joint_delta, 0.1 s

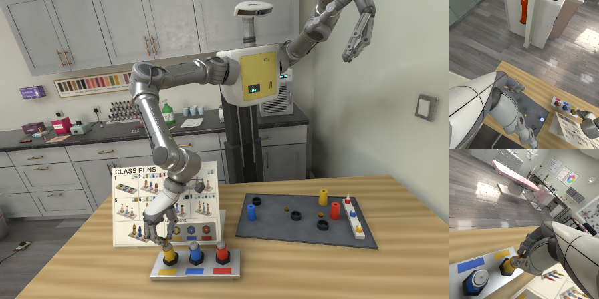R joints 66 82 -99 74 -119 59 -71, 552 -682 108, 0 -4 -100, 14 -99 4, 6, tips 17 40 134, 25 63 135, 7 62 135, -11 47 60. L joints 111 2 -31 32 72 -101 81, 693 -204 585, -43 -54 -73, -79 -17 59, 104, tips 9 10 133, 25 -112 135, 6 -113 135, -11 -113 131. Torso joints 893. Base. Camera 1109 -708 593, -83 38 -40, 46 88 -12

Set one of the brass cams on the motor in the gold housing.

R499473506464527555545494t498513495i498492497m500493497r500499500 L501499500498500501499500 B500500500
